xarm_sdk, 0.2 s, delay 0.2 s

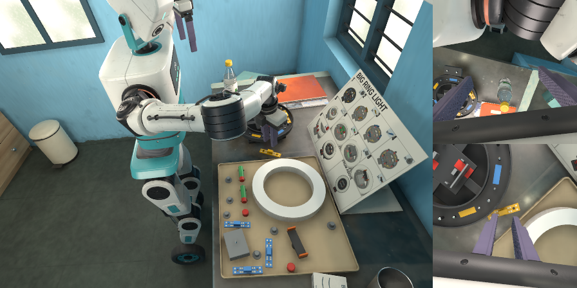R 457 -143 83, 10 7 -99, 57 -82 0, 28. L 184 223 342, 0 0 -100, -35 93 0, 128. Base. Camera 294 -822 789, -4 70 -71, 99 -6 -11
right.set_servo_cartesian([456.9, -142.6, 82.6, 179.9, -7.0, 34.7])
right.set_gripper_position(184)
left.set_servo_cartesian([183.9, 222.9, 341.8, -180.0, 0.1, -159.2])
left.set_gripper_position(850)
base.move(0.0, 0.0, 0.0)

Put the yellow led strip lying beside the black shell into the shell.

right.set_servo_cartesian([456.1, -140.9, 79.8, 179.9, -6.9, 59.8])
left.set_servo_cartesian([183.9, 222.7, 341.9, -180.0, 0.1, -159.2])
base.move(0.0, 0.2, 0.0)
